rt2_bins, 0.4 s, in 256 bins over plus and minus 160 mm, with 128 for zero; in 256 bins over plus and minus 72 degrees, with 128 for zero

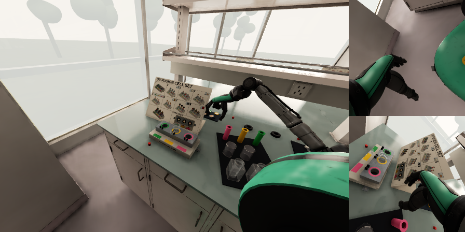R 445 -521 1021, 1 2 -100, 96 27 2, 56, tips 14 11 124, 23 82 125, 6 82 125, -10 41 66, -21 39 59. L 132 312 419, -13 16 -98, -99 7 15, 96, tips 15 12 123, 21 -106 124, 4 -106 125, -13 -107 122, -28 -104 102. Base. Head -32 28. Camera 123 -48 1344, 70 -47 -54, -53 -85 5

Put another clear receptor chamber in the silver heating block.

0 128 128 128 128 128 128 107 128 128 128 128 128 128 128 128 128 128 128 128 128 128 128 128 128 128 128 128 128 0 128 128 128 128 128 128 128 128 128 128 128 128 128 128 128 136 131 120 128 128
